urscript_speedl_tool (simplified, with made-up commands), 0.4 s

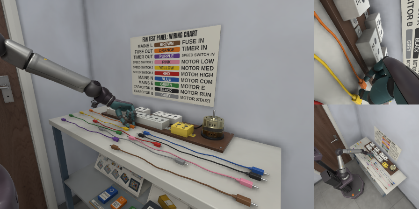R -129 284 712, 44 81 -39, 66 0 75, 9, tips 15 30 124, 15 63 126, 6 43 75, -10 40 66, -21 39 60. Base. Camera 302, 0 25 97, 100 0 0

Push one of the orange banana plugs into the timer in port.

speedl(in_tool([0.000, -0.001, 0.002, 0.00, 0.00, 0.00]), a=5)
rq_move(255)
set_thumb([0.000, 0.013, 0.000])
set_index([0.002, -0.017, 0.000])
set_middle([0.000, 0.000, 0.000])
set_ring([0.000, 0.000, 0.000])
set_little([0.000, 0.000, 0.000])
set_base([0.000, 0.000, 0.000])
